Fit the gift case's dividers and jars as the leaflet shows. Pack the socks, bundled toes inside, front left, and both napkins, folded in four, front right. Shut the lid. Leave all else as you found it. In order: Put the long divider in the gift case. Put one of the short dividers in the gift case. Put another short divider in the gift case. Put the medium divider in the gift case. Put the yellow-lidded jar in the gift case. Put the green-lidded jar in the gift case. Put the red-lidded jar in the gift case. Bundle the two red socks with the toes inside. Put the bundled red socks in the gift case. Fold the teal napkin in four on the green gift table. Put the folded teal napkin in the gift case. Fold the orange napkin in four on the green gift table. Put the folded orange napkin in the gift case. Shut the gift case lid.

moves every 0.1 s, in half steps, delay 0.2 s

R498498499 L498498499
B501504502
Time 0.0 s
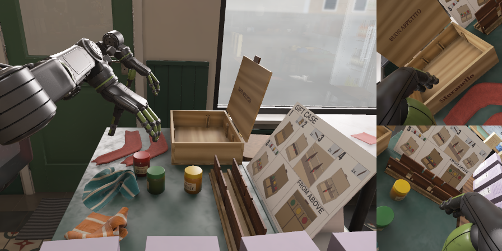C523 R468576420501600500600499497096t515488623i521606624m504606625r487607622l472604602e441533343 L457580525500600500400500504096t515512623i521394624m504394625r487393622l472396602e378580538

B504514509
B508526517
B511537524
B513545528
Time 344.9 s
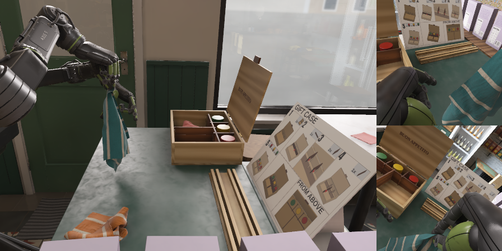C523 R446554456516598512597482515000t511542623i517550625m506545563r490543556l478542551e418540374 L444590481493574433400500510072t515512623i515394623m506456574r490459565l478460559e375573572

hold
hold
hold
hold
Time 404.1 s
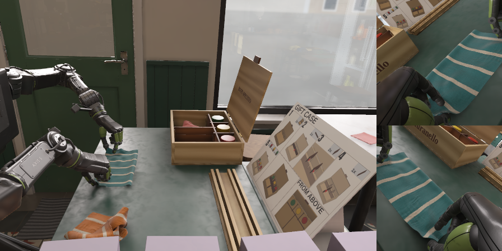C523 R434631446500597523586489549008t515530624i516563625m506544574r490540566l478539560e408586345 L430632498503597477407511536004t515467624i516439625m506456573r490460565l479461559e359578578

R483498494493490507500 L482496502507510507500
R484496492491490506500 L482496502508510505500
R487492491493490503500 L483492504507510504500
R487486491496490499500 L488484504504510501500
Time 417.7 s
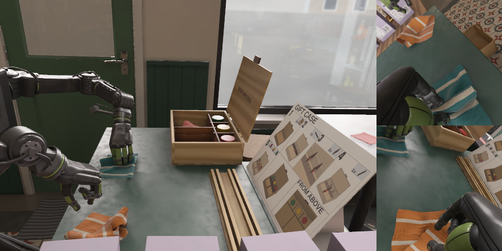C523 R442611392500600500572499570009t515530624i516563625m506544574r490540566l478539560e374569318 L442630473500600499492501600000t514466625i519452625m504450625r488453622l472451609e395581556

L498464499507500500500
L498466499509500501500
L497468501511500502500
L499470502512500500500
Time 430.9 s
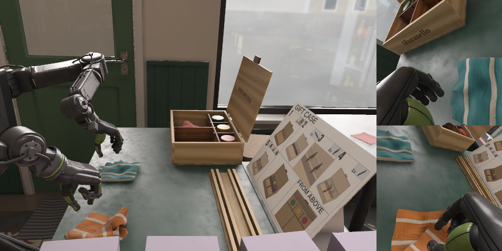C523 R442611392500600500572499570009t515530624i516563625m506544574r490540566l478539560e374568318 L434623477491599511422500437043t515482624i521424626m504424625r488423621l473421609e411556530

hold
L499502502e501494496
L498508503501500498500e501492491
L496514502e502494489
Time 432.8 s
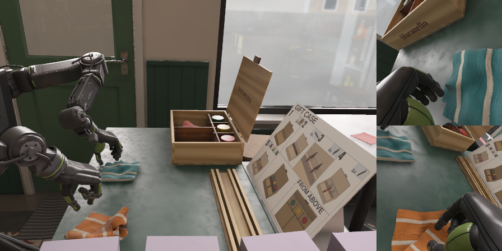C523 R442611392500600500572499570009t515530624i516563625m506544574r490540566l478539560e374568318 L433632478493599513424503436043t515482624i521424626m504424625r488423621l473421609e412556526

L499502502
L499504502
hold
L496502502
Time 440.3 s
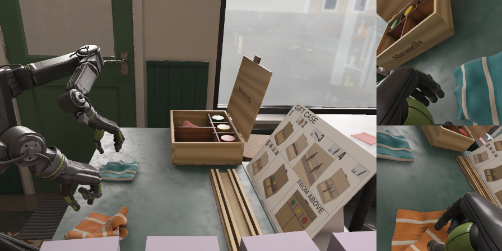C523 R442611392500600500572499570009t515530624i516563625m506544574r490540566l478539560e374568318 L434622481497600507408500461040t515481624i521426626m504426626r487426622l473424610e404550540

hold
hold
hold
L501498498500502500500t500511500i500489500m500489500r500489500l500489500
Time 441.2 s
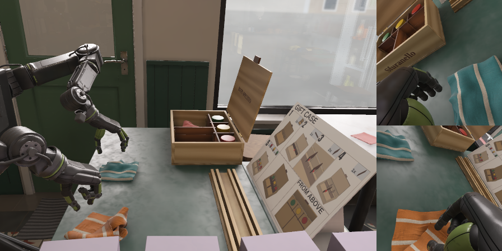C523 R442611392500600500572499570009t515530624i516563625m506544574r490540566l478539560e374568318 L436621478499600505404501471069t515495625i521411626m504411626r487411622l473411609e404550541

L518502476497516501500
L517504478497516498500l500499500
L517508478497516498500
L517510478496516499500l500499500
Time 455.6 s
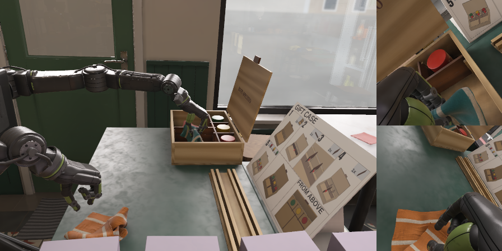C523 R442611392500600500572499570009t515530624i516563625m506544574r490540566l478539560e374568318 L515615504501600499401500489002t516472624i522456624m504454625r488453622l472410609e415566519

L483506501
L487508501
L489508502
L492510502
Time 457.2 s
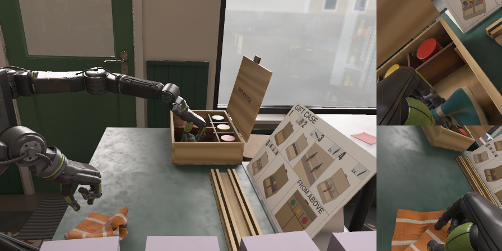C523 R442611392500600500572499570009t515530624i516563625m506544574r490540566l478539560e374568318 L514625504500600499401500489002t516472624i522456624m504454625r488453622l472410609e415569521

L509508501
L506508502
L501510503
L496512502
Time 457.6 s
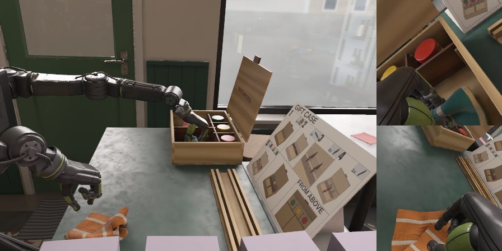C523 R442611392500600500572499570009t515530624i516563625m506544574r490540566l478539560e374568318 L516627504500600499401500489002t516472624i522456624m504454625r488453622l472410609e416572513

L493510503
L491510503
L490508501
L492504502
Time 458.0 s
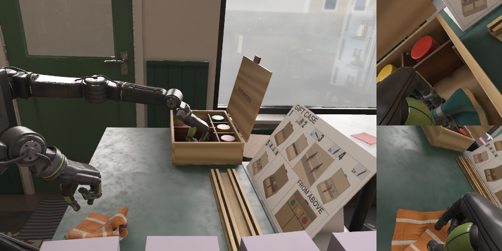C523 R442611392500600500572499570009t515530624i516563625m506544574r490540566l478539560e374568318 L517629504500600499401500489002t516472624i522456624m504454625r488453622l472410609e417574511

L493502500
hold
hold
hold
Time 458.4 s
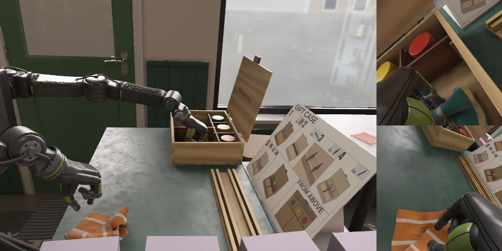C523 R442611392500600500572499570009t515530624i516563625m506544574r490540566l478539560e374568318 L516631504501600499401501489002t516472624i522456624m504454625r488453622l472410609e416574515

hold
L496502502
L496508502
hold
L496506502499500502500
hold
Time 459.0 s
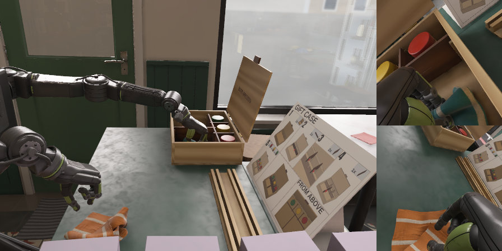C523 R442611392500600500572499570009t515530624i516563625m506544574r490540566l478539560e374568318 L516631504501600499401501489002t516472624i522456624m504454624r488453622l472410609e416574516

hold
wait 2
Lt500488497i499502499m500499500r499496501
Lt500503501i501484504m499481504r497479503l501498499
Lt499521501i502462504m499466503r499460502l501497499
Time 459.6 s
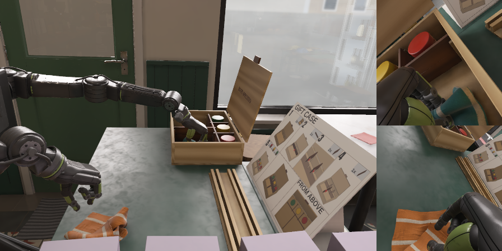C523 R442611392500600500572499570009t515530624i516563625m506544574r490540566l478539560e374568318 L516631504500600499401500489002t516472624i522456624m504454624r488452622l472410609e416575514

Lt499527501i501453502m500459501r499462499l501497499
Lt500527499i499464497m501466498r500481498
Lt500511499i496476494m501476495r501496498l500498499
Li497490496m501484496r502496498
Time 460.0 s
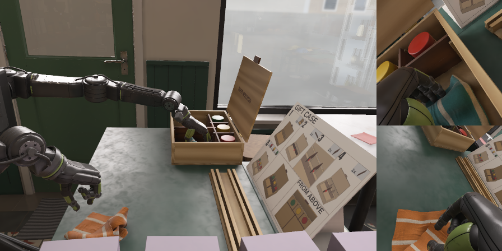C523 R442611392500600500572499570009t515530624i516563625m506544574r490540566l478539560e374568318 L515631504500600499401500489061t515493625i523416628m504418627r486413624l472407608e416575515

Lt500499500i499500500
Lt500498500i501505502m500502501
L496502502m499508503
Lm499508503
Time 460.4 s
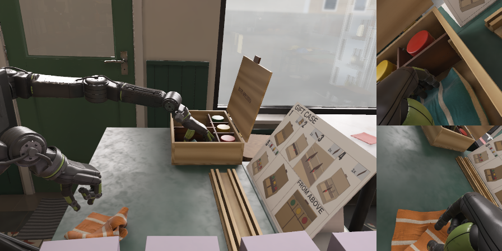C523 R442611392500600500572499570009t515530624i516563625m506544574r490540566l478539560e374568318 L515632504500600499401500489084t515500624i520404624m505398622r488408621l473409608e416575514

L496504502t499498501m500506502
L496506502m500505501
Lm500505500
Lm500505500
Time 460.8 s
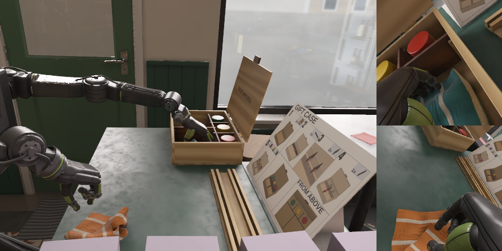C523 R442611392500600500572499570009t515530624i516563625m506544574r490540566l478539560e374568318 L516632504501600499401501489078t515499624i521407625m504405625r488407621l473409608e416575515

Lt500497500i500502500m500501500r500505500l500502501
Lt500492500i500505500m500501500
Lt500490500i500506500r500504500
Lt500492500m500502500r500503500l500502500
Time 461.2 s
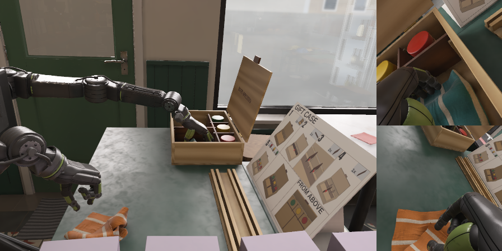C523 R442611392500600500572499570009t515530624i516563625m506544574r490540566l478539560e374568318 L515632504500600499401500489075t515498625i521409625m504408625r488410621l473410609e416575515

L498506503t500495500i500503500m500503500r500504500l500503500
Lm500504500r500504500l500503500
Lr500503500l500503500
Lt500498500r500502500
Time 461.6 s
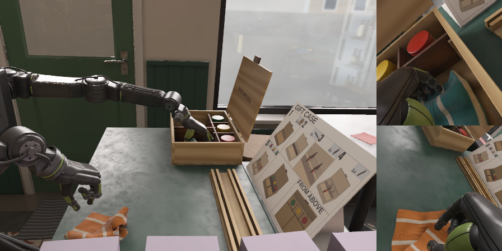C523 R442611392500600500572499570009t515530624i516563625m506544574r490540566l478539560e374568318 L515632504500600499401500489067t515493624i521414625m504409625r488415621l473414609e416575514

Lr500502500
hold
hold
Lt500499500l500501500
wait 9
L496504502t500500501i500499501m500500501r500499501l500498500
Lt500506501i500493501m500495501r500491501l499491498
L493506503t500512500i500488500m500490500r500483500l500487497
L493506503t500513499i500489500m500488500r500483499l500487496
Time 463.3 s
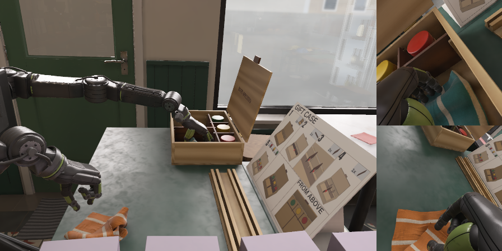C523 R442611392500600500572499570009t515530624i516563625m506544574r490540566l478539560e374568318 L515632504500600499401500489066t515494624i521414625m504411625r488418622l473417609e416575515

Lt501510499i500489499m500490500
L494504501t501507499i500492499m500493500l500496498
Lm500496500r500499500
L494504501i501500500
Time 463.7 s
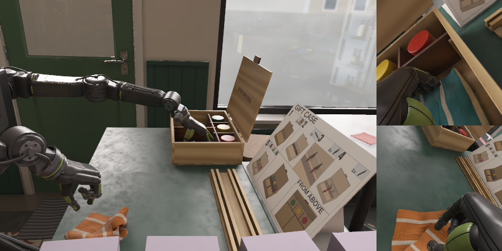C523 R442611392500600500572499570009t515530624i516563625m506544574r490540566l478539560e374568318 L515632505501600499401500489093t515507624i521400626m504399625r488399621l472401605e416575516

Lt500495501i500501500m500502500r500504500l500502501
Lt500487503i500505501m500506501r500505500
L494504501t500482504i499507502m500507501
L494504501t500487503i500503501r500502500
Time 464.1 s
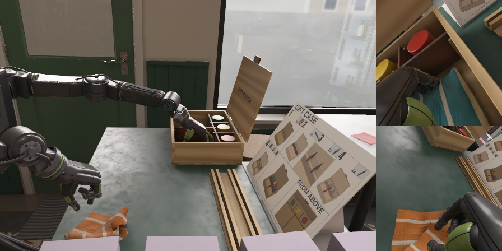C523 R442611392500600500572499570009t515530624i516563625m506544574r490540566l478539560e374568318 L515632505501600499401501489096t515510624i521398626m504397625r488399621l473401605e416575517

Lt500493501i500499500m500502500
Lt500498500
Lt501500500i500498500m500499500
L499504502t500501500r500501500l500501500
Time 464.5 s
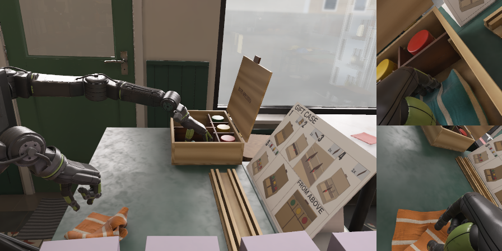C523 R442611392500600500572499570009t515530624i516563625m506544574r490540566l478539560e374568318 L514632504500600499401500489081t515500626i521403627m504403626r488403621l473403606e416574518

Lt500501499i500498499
Lt500502499i500498499
Lt500503499
Lt500502500m500501500r500502500l499498499
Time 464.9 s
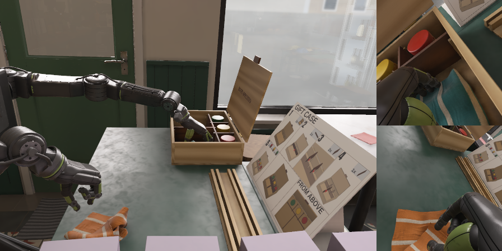C523 R442611392500600500572499570009t515530624i516563625m506544574r490540566l478539560e374568318 L514632504500600499401500489084t515501626i521402626m504402625r488404621l473406607e416574517

Lt500501500
hold
hold
L496496502t500501500
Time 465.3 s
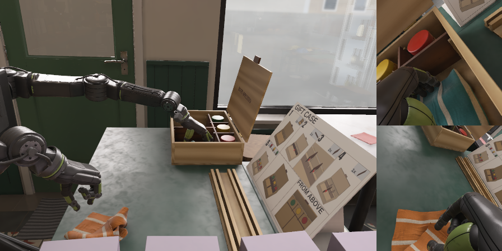C523 R442611392500600500572499570009t515530624i516563625m506544574r490540566l478539560e374568318 L515632504500600499401500489087t515504625i521400626m504403625r488406621l473408608e416574518

L496488502
L497472501
L497456501m500499500
L494448501t500503499i500498500m500495500r500493500l500494497
L493446503
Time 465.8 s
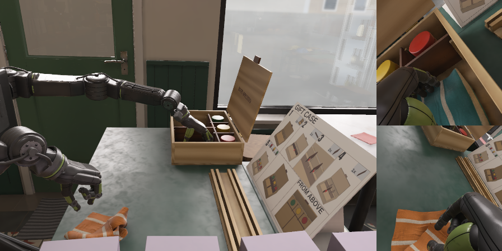C523 R442611392500600500572500570009t515530624i516563625m506544574r490540566l478539560e374568318 L514629505500600499401500489088t515505625i521400626m504403625r488406621l473408608e415573518

L492444505m500497500r500494500
L491446503l499494498
L487450506
L485452509l499494497
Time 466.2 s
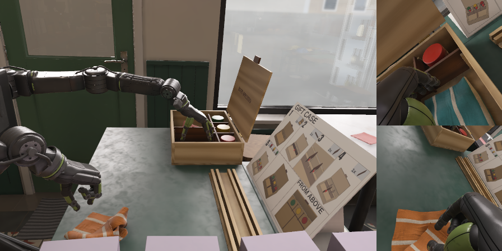C523 R442611392500600500572499570009t515530624i516563625m506544574r490540566l478539560e374568318 L514618505500600499401500489094t514507624i521398626m504399625r488399621l474406607e415567521

L478454512499502497500
L470458514501504496500e478470552
L466464516502504494500e474468555
L464468515501504496500
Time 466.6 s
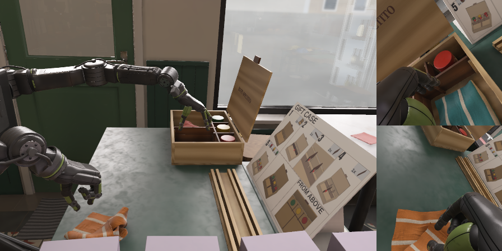C523 R442611392500600500572499570009t515530624i516563625m506544574r490540566l478539560e374568318 L511608506501600499401501489094t514508624i521398626m504399625r488398621l472399604e413561527

L471478512499502497500
L480486509501502498500
L490492505
L496496502500500500500
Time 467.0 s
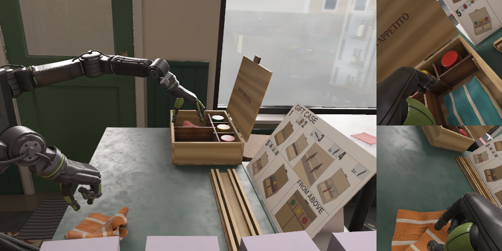C523 R442611392500600500572499570009t515530624i516563625m506544574r490540566l478539560e374568318 L504601509505600500400505492094t514508624i521398626m504399625r488398621l472399604e407556538

hold
hold
R496498502499500502500 L489494498500502500500t501487500i500509500m500512500r500512500l500506503
R498502503 L479488496498504499500
R498506506497500501500 L467478493499506497500t500489500i500509499m500511500r500512500l500506503
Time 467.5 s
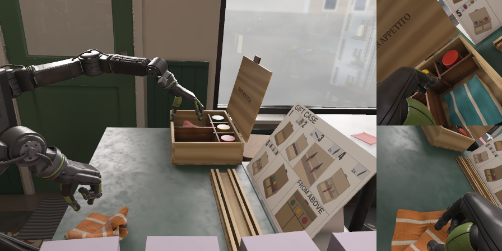C523 R442611392500600500572499570009t515530624i516563625m506544574r490540566l478539560e374568318 L503601510505600500400505492094t514508624i521398626m504399625r488398621l472399604e406555540

R496508509496500502500 L453474488501510498500t500489500i500509499m500512500r500512500l500507503
R493510510495500504500 L442472483499512497500t500487500i500511500m500512500r500512500l500508502
R496514509495500504500 L438474481499512497500t500489500i500512500m500512500r500511500l500511502
R497514512497500505500 L437482480499512497500t500497500i500510500m500505500r500505500l500513500e467486536
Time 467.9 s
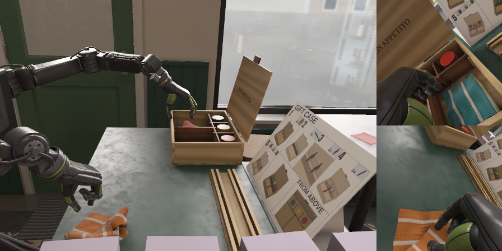C523 R442613393499600499572502570009t515530624i516563625m506544574r490540566l478539560e376568319 L496597508506600500400506497064t515492625i521412625m504414626r488415622l472407608e402553546

R497514512497500505500 L436490477499512497500t500498500i500505500m500503500r500503500l500506500e467488533
R497516512494500506500 L434496476499514497500t500500499i500501500l500504500e469498533
R497516512494500506500 L434498476499514497500t500493499i500503499m500503499l500502500e470502531
R497516512495500504500 L434498476498512496500t500498500i500502500m500501500e470498528
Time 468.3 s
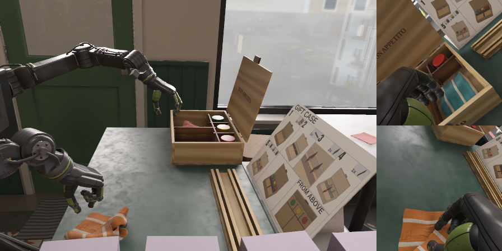C523 R441616395495600496571507570009t515530624i516563625m506544574r490540566l478539560e379568320 L483593503509600499401509506044t515483625i521424625m504425626r488424622l472421609e394550554

R497516512495500504500 L434498474499512494500t500492499i500505499m500502499
R497516512495500504500 L432498472499514494500t500502500i500499500m500499500
R497516512495500504500 L434498474499514494500
R499518509495500504500 L435498472499514494500
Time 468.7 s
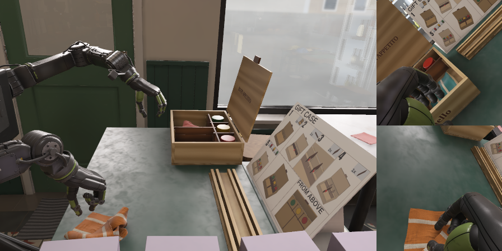C523 R441620397491599491571513569009t515530624i516563625m506544574r490540566l478539560e384569323 L468593497513599498402513516036t515478624i521427625m504427625r488425622l472423609e387550561

R498518506497500505500 L436500473499514494500
R497516505498500503500 L436504473499516494500
R498516503 L436508473497516493500e476506518
R499516504497500501500 L436516473495516492500e476510518
